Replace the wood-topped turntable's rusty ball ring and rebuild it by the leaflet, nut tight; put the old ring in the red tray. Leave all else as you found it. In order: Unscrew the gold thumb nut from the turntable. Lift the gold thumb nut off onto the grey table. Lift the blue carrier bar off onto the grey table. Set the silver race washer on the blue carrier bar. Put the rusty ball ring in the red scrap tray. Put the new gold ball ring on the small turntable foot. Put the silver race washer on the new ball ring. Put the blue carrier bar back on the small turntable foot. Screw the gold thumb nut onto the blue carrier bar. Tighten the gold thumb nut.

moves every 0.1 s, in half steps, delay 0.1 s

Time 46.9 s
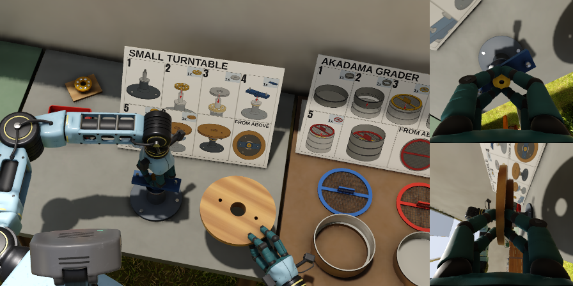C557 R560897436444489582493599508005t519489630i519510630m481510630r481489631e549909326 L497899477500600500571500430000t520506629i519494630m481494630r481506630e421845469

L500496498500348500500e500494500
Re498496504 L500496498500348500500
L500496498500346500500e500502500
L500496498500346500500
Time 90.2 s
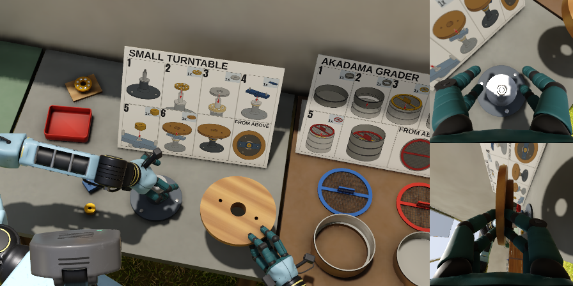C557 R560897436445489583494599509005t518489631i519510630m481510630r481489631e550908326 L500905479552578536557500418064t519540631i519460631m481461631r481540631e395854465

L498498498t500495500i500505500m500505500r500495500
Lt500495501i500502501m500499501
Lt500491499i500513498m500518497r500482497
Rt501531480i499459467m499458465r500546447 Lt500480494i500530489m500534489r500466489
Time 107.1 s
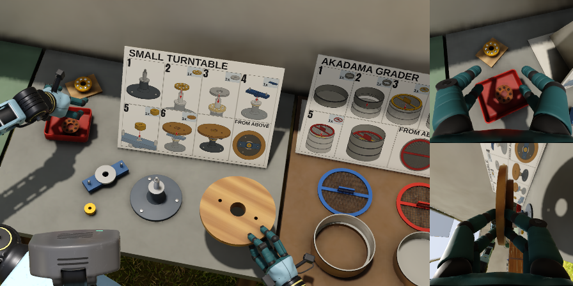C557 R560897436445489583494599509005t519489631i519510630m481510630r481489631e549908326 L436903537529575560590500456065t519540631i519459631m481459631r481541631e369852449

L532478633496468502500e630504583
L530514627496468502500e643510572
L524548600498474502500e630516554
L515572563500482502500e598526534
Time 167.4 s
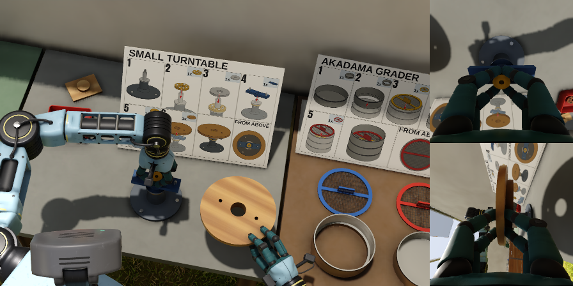C557 R560897436445489583494599509005t518489631i519510630m481510630r481490631e549908326 L497898477500600500403500523000t519507630i519493631m481491630r481509631e420844469

L498498498500626500500t499495498m500510496r500488495
L496498498500644500500t499494497i500513494m500511495r500487494
L496498498500650500500
L496498498502652500500
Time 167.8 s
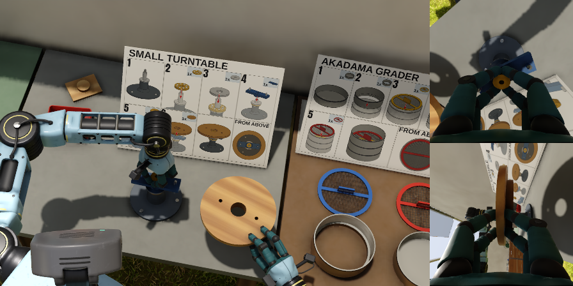C557 R560897436445489583494599509005t518489631i519510630m481510630r481490631e549908326 L497898477500600500430500572000t519507630i519493631m481492630r481508631e420844469

L498498498502652500500
L498498498502652500500
L498498500502652500500
L498498500502654500500
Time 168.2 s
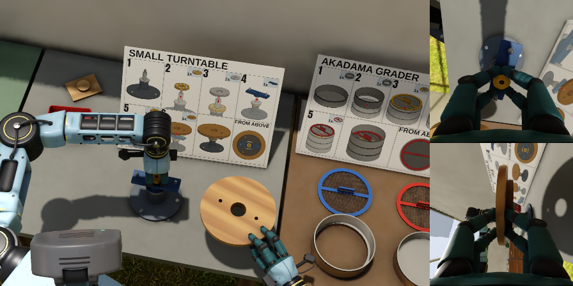C557 R560897436445489583494599509005t518489631i519510630m481510630r481490631e549908326 L497898477500600500495500600000t519507629i519493631m481492630r481508631e420845469

L498498500502654500500
L498498498500654500500
L498498498500652500500
L498498498502652500500
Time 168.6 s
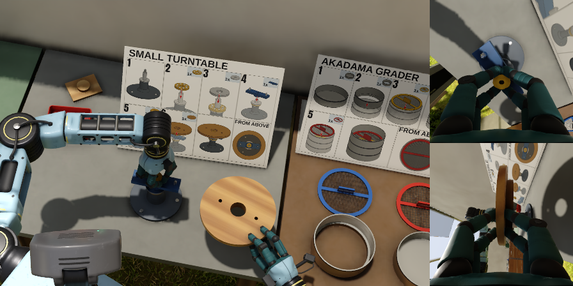C557 R560897436445489583494599509005t518489631i519510630m481510630r481490631e549908326 L497898477500600500571500571000t519507629i519493631m481492630r481508631e421846469

L498498498502652500500
L498498498502652500500
L498498498500654500500
L498498498500654500500e500498500
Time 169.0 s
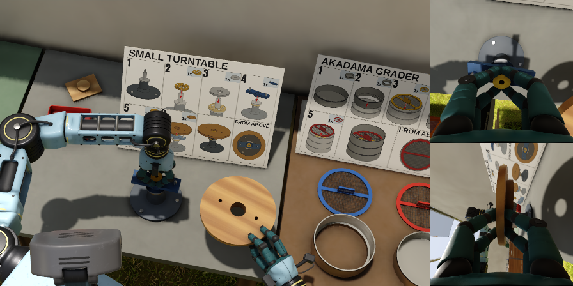C557 R560897436445489583494599509005t518489631i519510630m481510630r481490631e549908326 L497899477500600500599500485000t519507629i519493631m481492630r481508631e421847469

L498498498500654500500
L498498498500652500500
L498498498500652500500
L498498498500652500500
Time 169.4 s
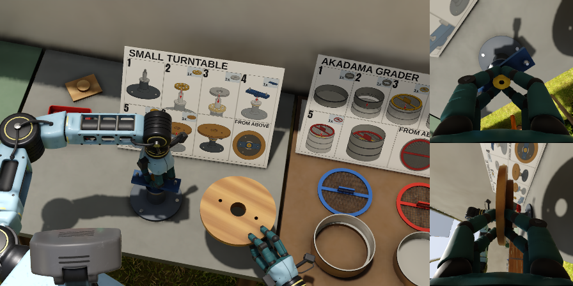C557 R560897436445489583494599509005t518489631i519510630m481510630r481490631e549907326 L497899477500600500555500416000t519507629i519493631m481492630r481508631e421846469

Rt501531480r500545448 L498498498500652498500
L498498498500652498500
L498498498500654500500
L498498498500654500500t499495498i500512494
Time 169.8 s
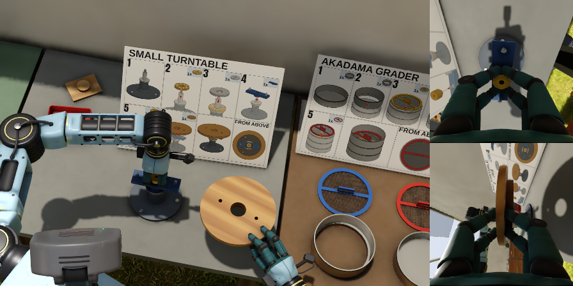C557 R560897436445489583494599509005t519489631i519510630m481510630r481490631e549907326 L497899477500600500476500403000t519507629i519493631m481492630r481508631e421847469

L496498498500654500500t499498499i500507496m500506497r500493496
L496498498500638500500t499505501i500498499m500497500r500502499
L496498498500560500500t499510502i500491501m500491501r500508501
L496498498500470500500t499510502i500491501m500491501r500509501
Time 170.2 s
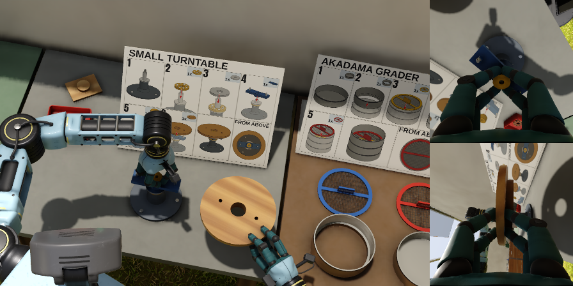C557 R560897436445489583494599509005t519489631i519510630m481510630r481490631e549907326 L497899477500600500412500452000t519508630i519491630m481491630r481509630e421847469

Re500504504 L498498498500400500500t500508501i500491501m500492501r500508501e502494500
L498498498500366500500t500503500i500496500m500497500
L498498498500352500500t500500499i500499500r500501500
L498498498500350500500t500499500
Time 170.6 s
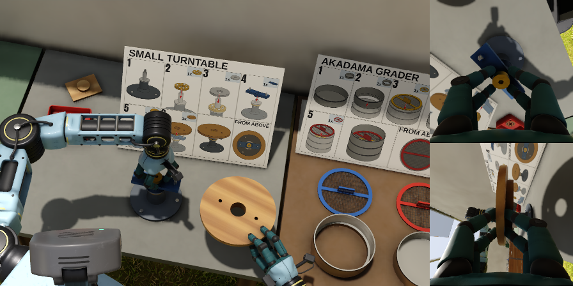C557 R560897436445489583494599509005t519489631i519510630m481510630r481490631e549908326 L497899477500600500430500428020t519518631i519482631m481482631r481518631e421847469

L498498498500348498500i500501500
L498498500500348498500
L498498500500348498500
Re500504504 L498498498500348500500e502494500
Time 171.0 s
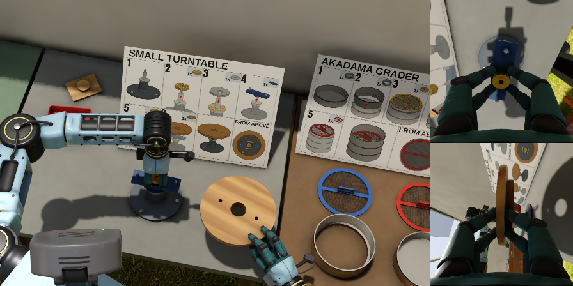C557 R560897436445489583494599509005t519489631i519510630m481510630r481490631e549908326 L497898477500600500506500400018t518517631i519483631m481483631r481518631e421847469

L498500498500348500500
L498498498500348500500
L498498498500346500500
L496498498500346500500
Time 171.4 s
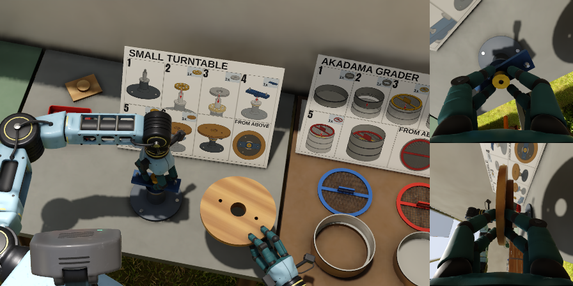C557 R560897436445489583494599509005t519489631i519510630m481510630r481490631e549908326 L497898477500600500577500437018t518517631i519483631m481483631r481518631e421846469

L496498498500348500500
L496498500500348500500
L498498500500348500500
L498498500500348500500
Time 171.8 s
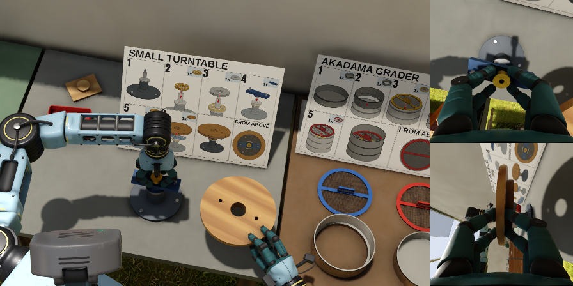C557 R560897436445489583494599509005t519489631i519510630m481510630r481490631e549908326 L497898477500600500599500515018t518517631i519483631m481483631r481518631e421846469

L498498498500348500500e500496500
Re502502504 L498498498500348500500
L498500498500348500500e500494500
Re504508504 L498500498500348500500
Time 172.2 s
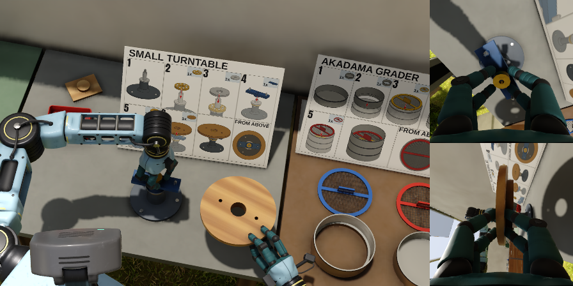C557 R560897436445489583494599509005t519489631i519510630m481510630r481490631e549907326 L497898477500600500555500583018t518517631i519483631m481483631r481518631e421846469

L498498498500348498500e500494500
L498500498500346498500
L498498500500346498500
L498498500498348500500t500494500i500505500m500505500r500494500
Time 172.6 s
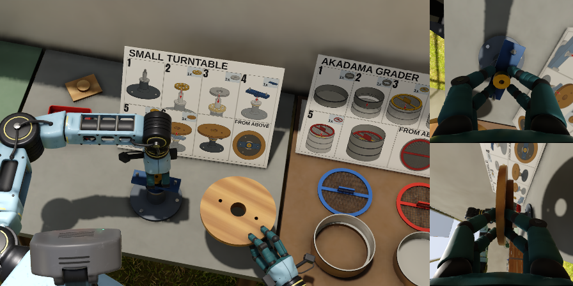C557 R560897436445489583494599509005t519489631i519510630m481510630r481490631e549908326 L497898477500600500486500599018t518517631i519483631m481483631r481518631e421846469

L498498498498348500500
L498498498498356500500t500494500i500506500r500494500e502494498
Re502508504 L498498498500394500500t500494500i500506500m500505500r500494500
L498498498500438500500t500499500i500506500m500505500r500494500
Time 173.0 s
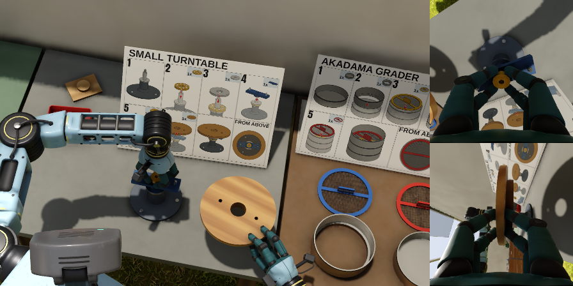C557 R560897436445489583494599509005t519489631i519510630m481510630r481490631e549908326 L497898477500600500412500548008t518512632i519488631m481487631r481513631e421845469

Li500501500m500505500r500499500
Lt500496498i500503498m500502499r500496498
Lt500491497i500507497m500506497r500492496
Lt500491497i500509496m500508496r500490495
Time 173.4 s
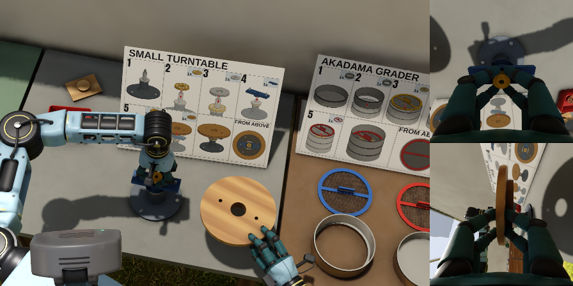C557 R560897436445489583494599509005t519489631i519510630m481510630r481490631e550908326 L497898477500600500403500523004t519511632i519491632m481489632r481510632e421844469

L498498498500506500500t500492497i500511496m500510496r500488495
L498498498500542500500t500492496i500513494m500512495r500487494
L498498498500584500500
L498496498500616500500t499492497i500514494m500511495r500486494
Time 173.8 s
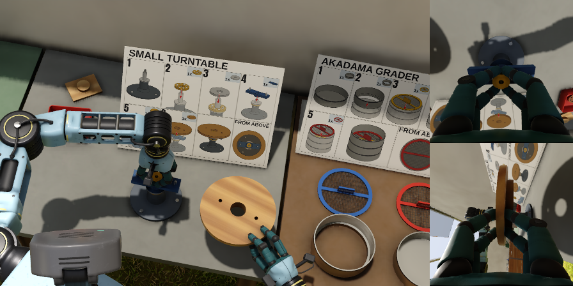C557 R560897436445489583494599509005t519489631i519510630m481510630r481490631e549908326 L497898477500600500404500528000t519507631i519492631m481491630r481508631e421844469

L498496498500632500500t499492497i500515493m500511495r500485493
L498496498500638500500t499491496i500517492m500513494r500484492
L498496498500640498500t499489495i500518490m500515492r500482491
L498496498502640498500i500519490m500516492r500481490
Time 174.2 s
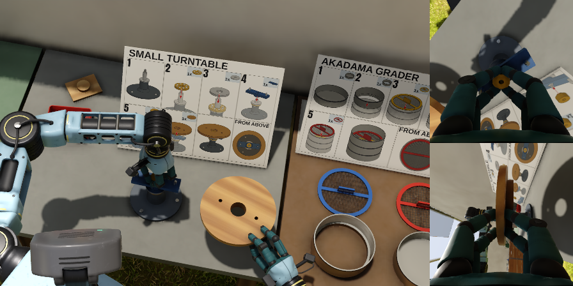C557 R560897436445489583494599509005t519489631i519510630m481510630r481490631e549908326 L497898477500600500441500581000t519507631i519492631m481492630r481508631e421845469

L498496498502640500500t499488494i500518490m500516491
L498496498502640500500
L498496498500640500500
L498496498500640500500
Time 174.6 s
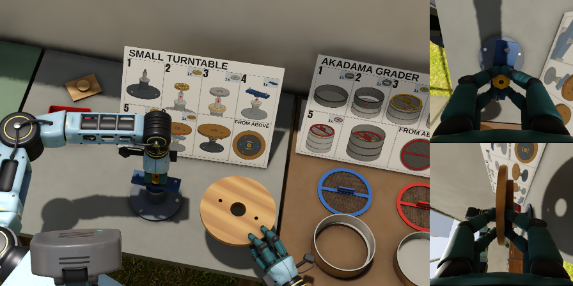C557 R560897436445489583494599509005t519489631i519510630m481510630r481490631e549908326 L497898477500600500514500599000t519506630i519493631m481492630r481507631e421845469

L498496498500636500500
L496496498502618500500
L496496498502598500500
L496496498500580500500
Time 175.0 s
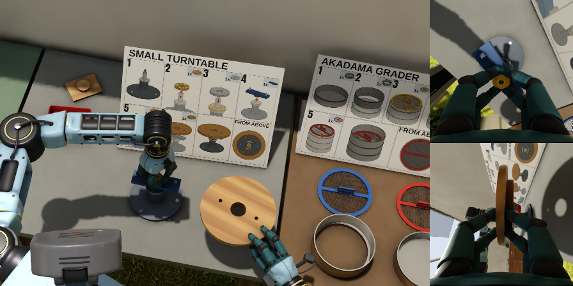C557 R560897436445489583494599509005t519489631i519510630m481510630r481490631e550908326 L497899477500600500577500564000t519506630i519492631m481492630r481507631e421846469

L498496498500572500500
L498496498500568500500t499491495i500515492m500513493r500485492
L498496498500568498500t499493497i500513494m500510495r500487494
L496496498500568498500
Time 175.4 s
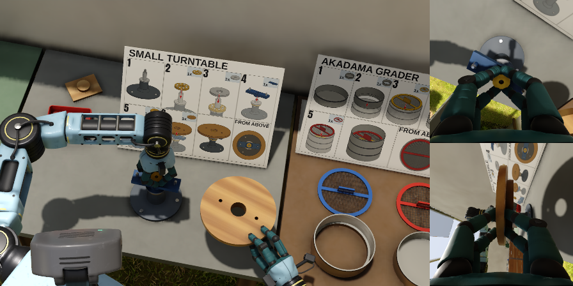C557 R560897436445489583494599509005t519489631i519510630m481510630r481490631e549908326 L497899477500600500596500527000t519506630i519492631m481492630r481507631e421846469

L496496498500566500500
L496496498500566500500
L498496498500566500500
L498496498500568500500t499491496i500515492m500512494r500485492
